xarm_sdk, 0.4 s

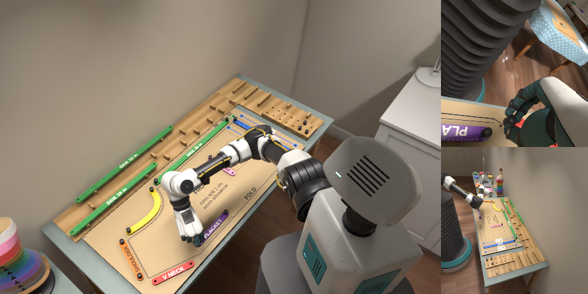R 290 -321 80, -1 4 -100, -17 98 4, 8, tips 14 35 124, 23 59 125, 6 58 125, -10 43 56, -22 42 50. Base. Camera 393 298 1248, -20 -63 -75, -96 29 0
arm.set_servo_cartesian([289.6, -320.9, 79.7, 177.9, 0.0, -170.0])
arm.set_gripper_position(69)
arm.move_thumb(14.4, 35.5, 123.6)
arm.move_index(23.5, 58.9, 124.8)
arm.move_middle(5.7, 57.7, 124.9)
arm.move_ring(-9.9, 42.5, 55.9)
arm.move_little(-21.8, 41.8, 50.5)
base.move(0.0, 0.0, 0.0)

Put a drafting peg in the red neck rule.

arm.set_servo_cartesian([288.9, -321.3, 79.8, 177.9, 0.1, -170.0])
arm.set_gripper_position(0)
arm.move_thumb(15.4, 43.5, 121.6)
arm.move_index(22.5, 53.6, 123.1)
arm.move_middle(5.8, 53.4, 123.3)
arm.move_ring(-10.0, 42.7, 55.7)
arm.move_little(-21.5, 41.8, 50.4)
base.move(21.4, 34.5, 3.4)
